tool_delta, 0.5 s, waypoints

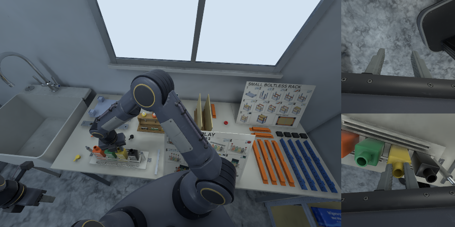R -274 669 276, 0 100 0, 96 0 27, 20. L -500 617 51, 0 100 0, 100 0 -9, 50. Base. Head -25 52. Camera 799, 0 79 61, 100 0 0

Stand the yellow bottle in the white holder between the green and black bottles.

R500500509500500500490 L500500500500500500500 B500500500 E501500
